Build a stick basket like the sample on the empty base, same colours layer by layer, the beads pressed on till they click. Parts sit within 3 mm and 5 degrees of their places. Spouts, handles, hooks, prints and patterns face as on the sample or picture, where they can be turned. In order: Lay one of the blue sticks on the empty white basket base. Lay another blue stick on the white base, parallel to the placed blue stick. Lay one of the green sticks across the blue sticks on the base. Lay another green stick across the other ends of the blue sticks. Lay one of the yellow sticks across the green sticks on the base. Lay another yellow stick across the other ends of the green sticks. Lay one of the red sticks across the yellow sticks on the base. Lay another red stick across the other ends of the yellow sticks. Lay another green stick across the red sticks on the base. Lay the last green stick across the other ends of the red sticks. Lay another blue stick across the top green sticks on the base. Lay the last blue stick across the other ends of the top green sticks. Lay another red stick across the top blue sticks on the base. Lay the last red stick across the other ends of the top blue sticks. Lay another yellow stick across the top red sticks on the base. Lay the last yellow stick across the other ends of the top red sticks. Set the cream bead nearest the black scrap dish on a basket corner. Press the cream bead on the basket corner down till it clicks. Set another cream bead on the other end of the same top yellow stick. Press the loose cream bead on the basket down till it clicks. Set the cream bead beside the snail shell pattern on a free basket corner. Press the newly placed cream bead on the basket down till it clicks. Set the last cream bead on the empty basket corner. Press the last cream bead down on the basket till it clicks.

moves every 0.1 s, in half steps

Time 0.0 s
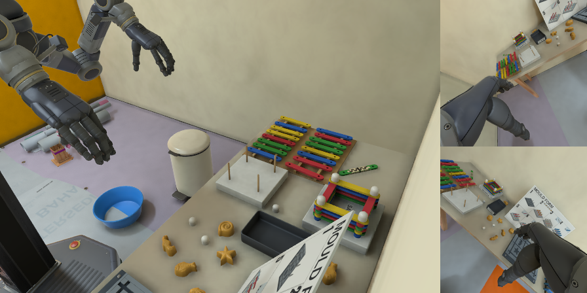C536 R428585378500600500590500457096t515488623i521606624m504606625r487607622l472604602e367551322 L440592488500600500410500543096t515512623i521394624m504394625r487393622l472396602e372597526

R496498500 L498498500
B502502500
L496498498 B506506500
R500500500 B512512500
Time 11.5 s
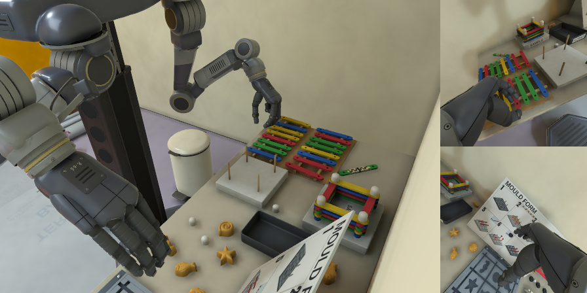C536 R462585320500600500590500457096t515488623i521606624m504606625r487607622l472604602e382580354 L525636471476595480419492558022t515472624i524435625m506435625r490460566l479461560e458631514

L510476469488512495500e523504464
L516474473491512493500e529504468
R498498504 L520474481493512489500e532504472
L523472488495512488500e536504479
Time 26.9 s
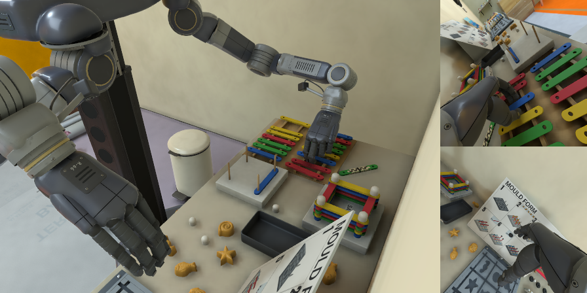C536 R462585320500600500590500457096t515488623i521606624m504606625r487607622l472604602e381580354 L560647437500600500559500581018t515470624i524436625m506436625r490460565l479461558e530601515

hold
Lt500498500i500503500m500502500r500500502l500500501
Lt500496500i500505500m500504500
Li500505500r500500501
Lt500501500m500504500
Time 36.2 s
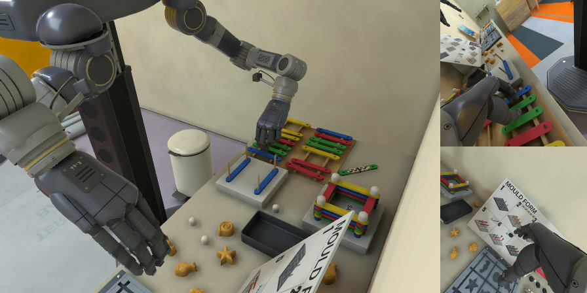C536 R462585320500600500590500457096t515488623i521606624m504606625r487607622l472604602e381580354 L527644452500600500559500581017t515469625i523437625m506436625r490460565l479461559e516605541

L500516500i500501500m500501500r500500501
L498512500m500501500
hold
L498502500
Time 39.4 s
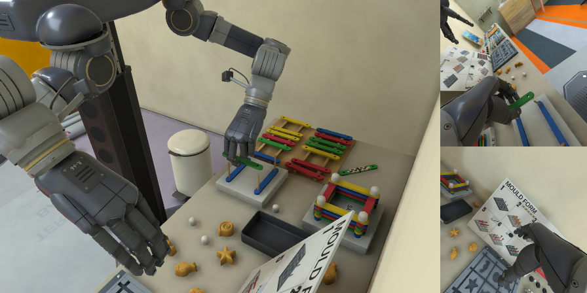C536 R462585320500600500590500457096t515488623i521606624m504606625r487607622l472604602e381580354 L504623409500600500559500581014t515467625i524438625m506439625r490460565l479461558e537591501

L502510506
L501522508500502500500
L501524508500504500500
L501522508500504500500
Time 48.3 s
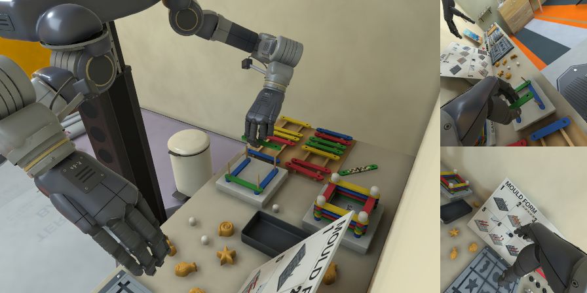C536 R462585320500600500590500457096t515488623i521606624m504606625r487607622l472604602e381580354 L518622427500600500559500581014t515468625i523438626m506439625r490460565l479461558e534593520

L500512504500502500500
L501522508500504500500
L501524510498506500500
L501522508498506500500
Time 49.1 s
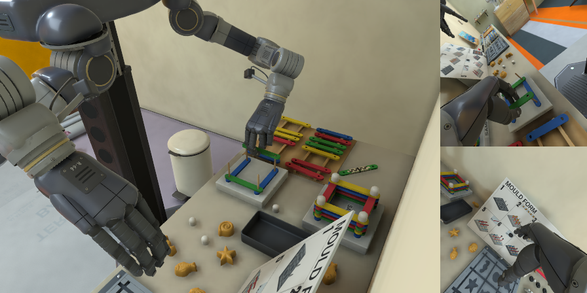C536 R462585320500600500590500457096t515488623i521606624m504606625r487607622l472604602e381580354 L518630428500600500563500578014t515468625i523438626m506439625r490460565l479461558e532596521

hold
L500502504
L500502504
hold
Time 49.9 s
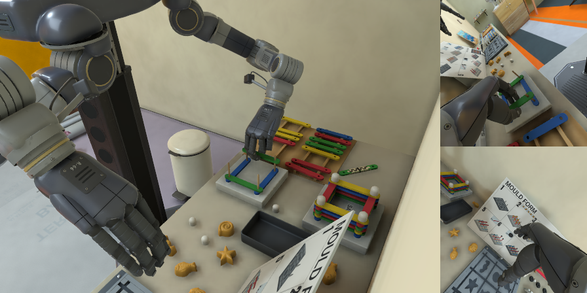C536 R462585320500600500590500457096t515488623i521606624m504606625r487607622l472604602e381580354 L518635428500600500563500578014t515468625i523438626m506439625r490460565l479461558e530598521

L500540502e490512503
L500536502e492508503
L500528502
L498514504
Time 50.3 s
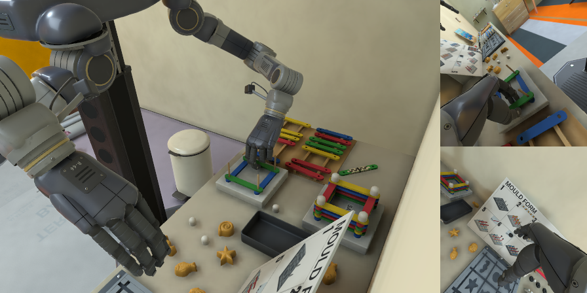C536 R462585320500600500590500457096t515488623i521606624m504606625r487607622l472604602e381580354 L518642428500600500563500578014t515468625i523438626m506439625r490460565l479461558e528601522

L498504502
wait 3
Lt500499500
Lt500501500i500499500m500499500
Lt500503500i500497500m500497500
Lt500504500i500496500m500496500
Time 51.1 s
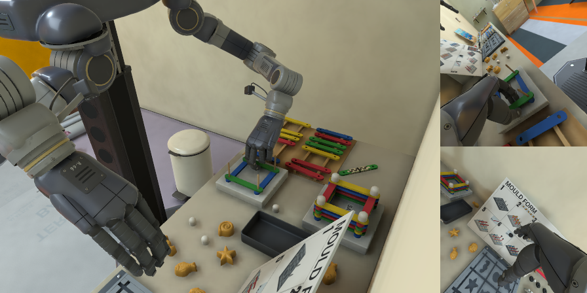C536 R462585320500600500590500457096t515488623i521606624m504606625r487607622l472604602e381580354 L518642428500600500563500578016t515469625i523437626m506438625r490460565l479461558e528601522

hold
Li500499500r500500501l500500501
hold
L500494502
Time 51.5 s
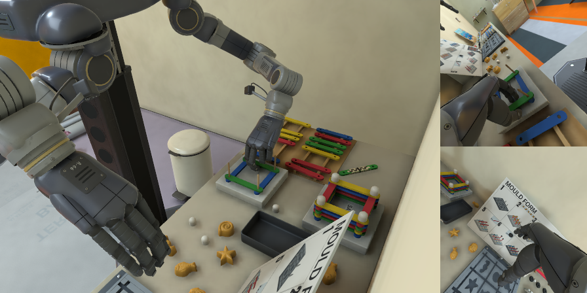C536 R462585320500600500590500457096t515488623i521606624m504606625r487607622l472604602e381580354 L518642428500600500563500578022t515472625i523434626m506435625r490460565l479461559e528601522

L500476502
L498454504
L500428504
L508412505e531458494
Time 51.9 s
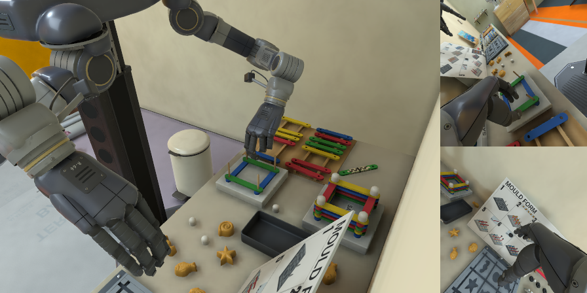C536 R462585320500600500590500457096t515488623i521606624m504606625r487607622l472604602e381580354 L518630428500600500563500578022t515472625i523434626m506435625r490460566l479461559e531598521

L537428511500498500500
L569454519
L588482525
L594502527
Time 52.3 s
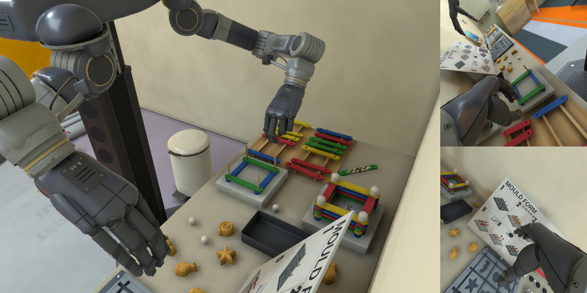C536 R462585320500600500590500457096t515488623i521606624m504606625r487607622l472604602e381580354 L534622432500600500562500579022t515472625i523434626m506435625r490460566l479461559e535591522

L592522525500498500500
L588538523e504492498
L580550522
L573554522500498498500
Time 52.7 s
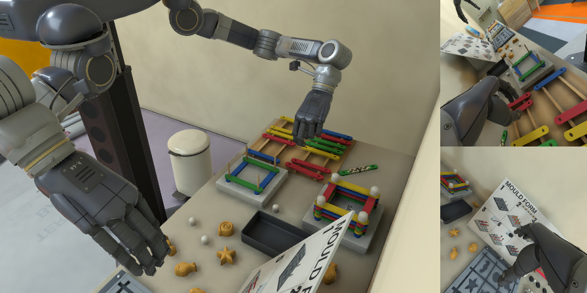C536 R462585320500600500590500457096t515488623i521606624m504606625r487607622l472604602e381580354 L553631436499600500561501579022t515472625i523434626m506435625r490460566l479461559e535590522

L557546517
L539532511
L517516507
L504504504
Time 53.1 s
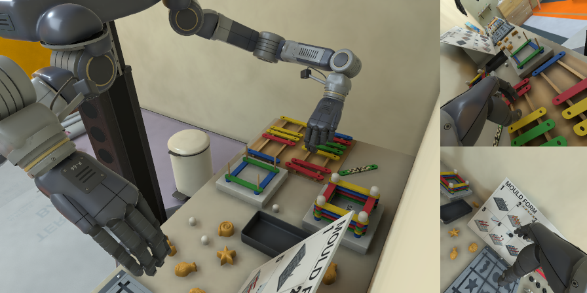C536 R462585320500600500590500457096t515488623i521606624m504606625r487607622l472604602e381580354 L560637438500600500561500580022t515472625i523434626m506435625r490460566l479461559e535591519

hold
hold
L509504515t500498500i500501500m500501500
L518512527i500502500
L518526529
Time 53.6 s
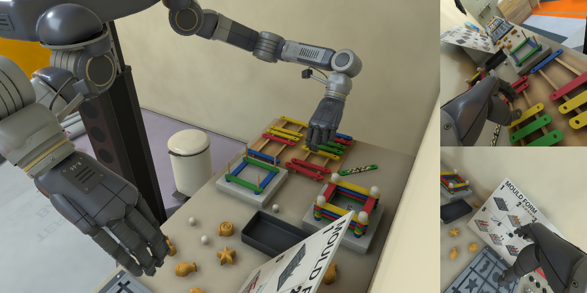C536 R462585320500600500590500457096t515488623i521606624m504606625r487607622l472604602e381580354 L562638441500600500561500580020t515471625i523435626m506435625r490460566l479461559e535591520

L512534521m500501500
L507532511
L502524504
L496516500e500502496
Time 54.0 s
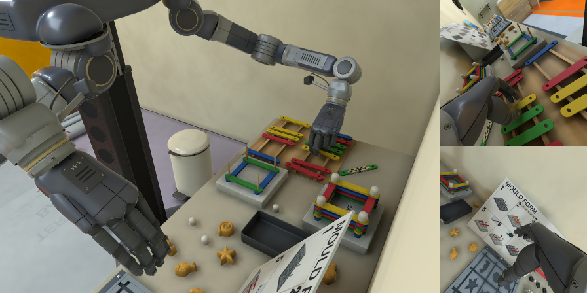C536 R462585320500600500590500457096t515488623i521606624m504606625r487607622l472604602e381580354 L565645443500600500561500580018t515470625i523436626m506436625r490460566l479461559e534594520

L494510498e502498498
L498504500
hold
hold
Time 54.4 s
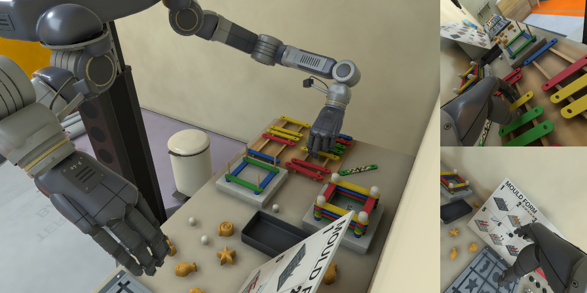C536 R462585320500600500590500457096t515488623i521606624m504606625r487607622l472604602e381580354 L564647443500600500561500580018t515470625i523436626m506436625r490460566l479461559e534593520

hold
Lt500494500i500505500m500505500
hold
Lt500494500i500506500m500506500
Lt500497499i500502499m500501499
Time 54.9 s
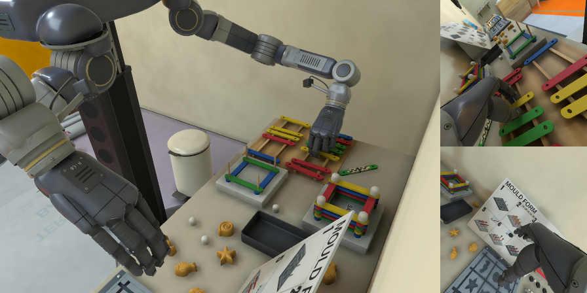C536 R462585320500600500590500457096t515488623i521606624m504606625r487607622l472604602e381580354 L564647443500600500561500580013t515467625i524439626m506440626r490460566l479461559e534593520

L498492502
L498480502r500499499l500500499
L494464498500494500500
L489448493500484500500
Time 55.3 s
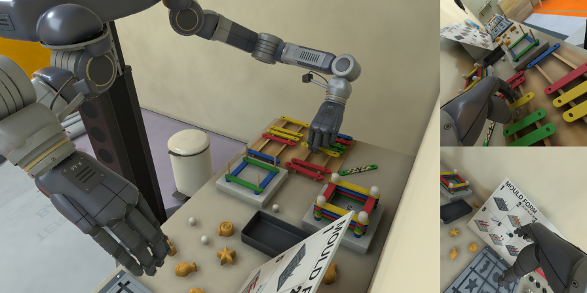C536 R462585320500600500590500457096t515488623i521606624m504606625r487607622l472604602e381580354 L563641442500600500558500582013t515467625i524439625m506439625r490459565l478461558e534592521

L479440486500474500500
L468440477500462500500e494494528
L460442471500452500500e492496529
L458446469500446500500e492498525
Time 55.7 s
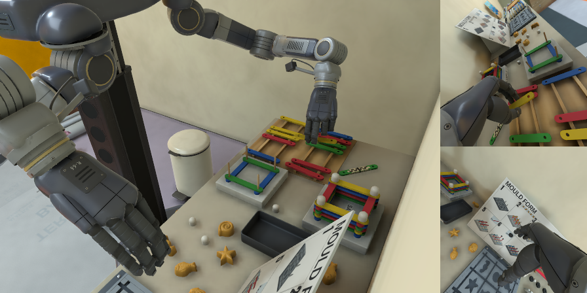C536 R462585320500600500590500457096t515488623i521606624m504606625r487607622l472604602e381580354 L556628437501600501530499595013t515467625i524439625m506439625r490459565l478461558e533591527

L456450466498440502500e494496520
L453454466498436502500
L449466462500434500500
L445480458500432500500
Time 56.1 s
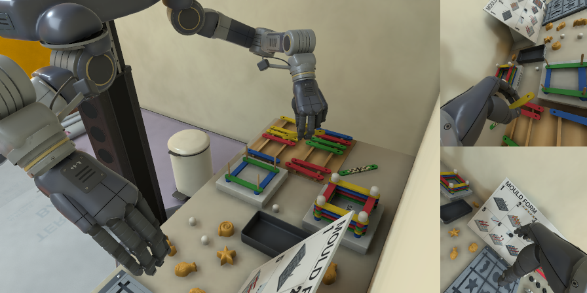C536 R462585320500600500590500457096t515488623i521606624m504606625r487607622l472604602e381580354 L546620429501600501483499598013t515467625i524439625m506439625r490459565l478461558e533590529

L441488455500434502500
L441496455500436502500
L443498453498438500500
L443498453498442500500
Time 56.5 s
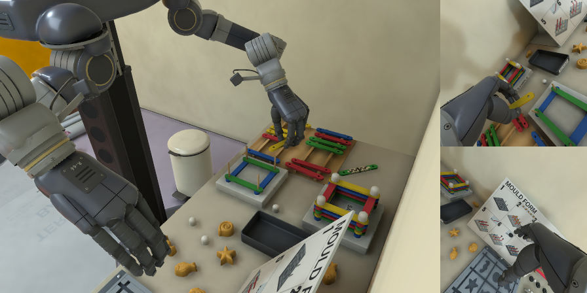C536 R462585320500600500590500457096t515488623i521606624m504606625r487607622l472604602e381580354 L533619418500600500440500580013t515467625i524439625m506439625r490459565l478461558e536592515

L443502457498448500500e508500398
L447506460498456500500e502498404
L460510469500470500500
L475516482500484500500
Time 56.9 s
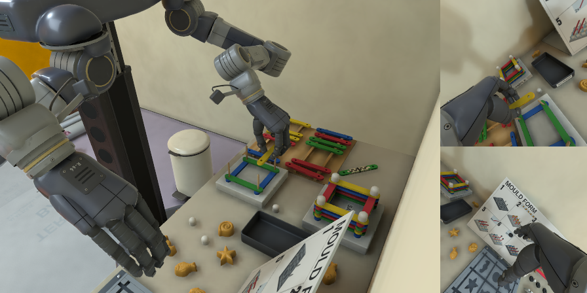C536 R462585320500600500590500457096t515488623i521606624m504606625r487607622l472604602e381580354 L523621410500600500420500560013t515467625i524439625m506439625r490459565l478461558e536592495

L486514495500494500500
L494506502
hold
L500500502
hold
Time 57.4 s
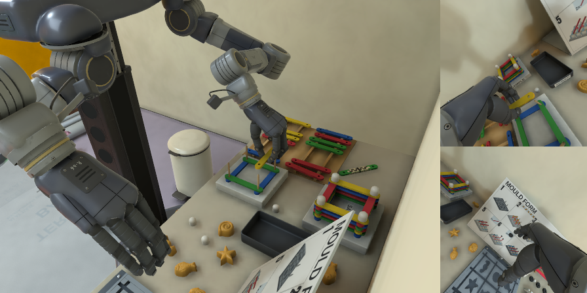C536 R462585320500600500590500457096t515488623i521606624m504606625r487607622l472604602e381580354 L522622410500600500419500559013t515467625i524439625m506439625r490459565l478461558e535593493

L498506502
L496516504
L494522506
L494524506
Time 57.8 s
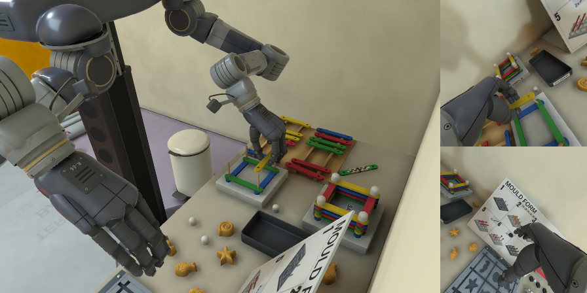C536 R462585320500600500590500457096t515488623i521606624m504606625r487607622l472604602e381580354 L521626410500600500419500559013t515467625i524439625m506439625r490459565l478461558e534595494

L498520504
L502516500
L502512500
L500508500
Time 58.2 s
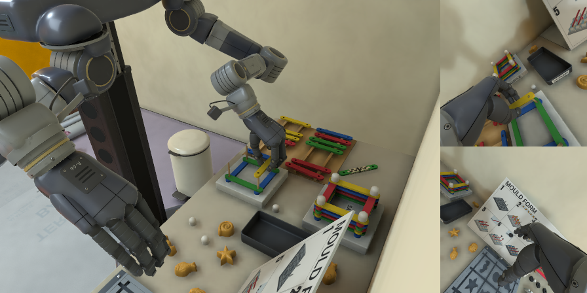C536 R462585320500600500590500457096t515488623i521606624m504606625r487607622l472604602e381580354 L521629410500600500419500559013t515467625i524439625m506439625r490459565l478461558e533597495

L500504502
L498504504
hold
hold
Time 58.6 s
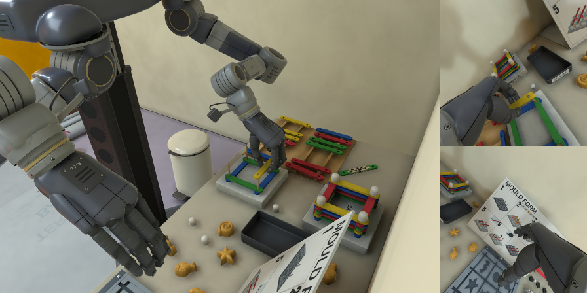C536 R462585320500600500590500457096t515488623i521606624m504606625r487607622l472604602e381580354 L521631410500600500419500559013t515468625i524439625m506439625r490459565l478461558e533597495

L500500502
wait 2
L498510502
L498524502e498504506
L500532502
